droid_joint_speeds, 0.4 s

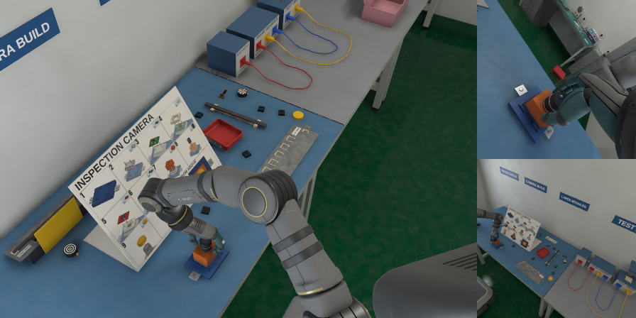R joints 33 57 34 79 141 -92 -5, 438 -132 73, 0 -1 -100, -97 -25 0, 42, tips 13 12 104, 17 67 105, 3 66 105. Torso joints 576. Base. Camera 51 354 1092, 34 -57 -75, -86 -51 0

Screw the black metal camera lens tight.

[0.10, -0.48, 0.11, 0.96, -0.96, 0.76, -0.95, 0.48, 0.000, 0.000, 0.000, 0.000, 0.000, 0.000, 0.000, 0.000, 0.000, 0.000, 0.000, 0.000, 0.000]
